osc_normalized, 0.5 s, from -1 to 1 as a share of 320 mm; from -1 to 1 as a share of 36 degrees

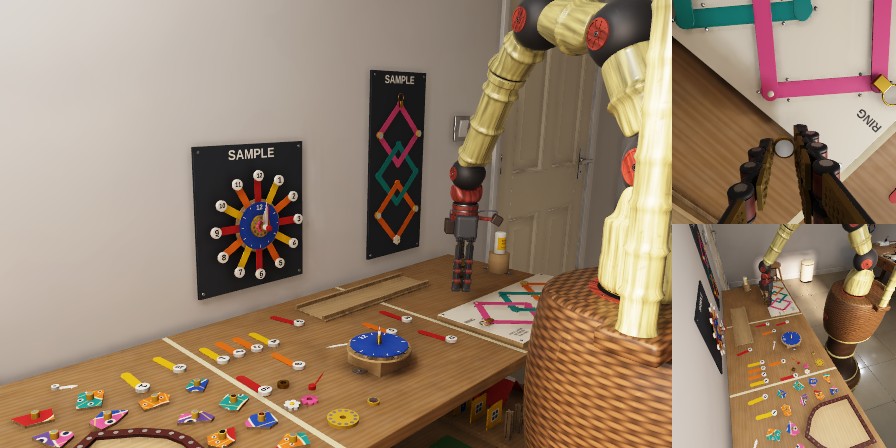R 590 -233 76, 1 0 -100, -75 66 -1, 20. Base. Camera -316 890 527, 77 -61 -21, -62 -78 1

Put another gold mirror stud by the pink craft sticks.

[-0.052, -0.118, -0.083, 0.002, 0.004, 0.029, 0.73, 0.000, 0.000, 0.000]
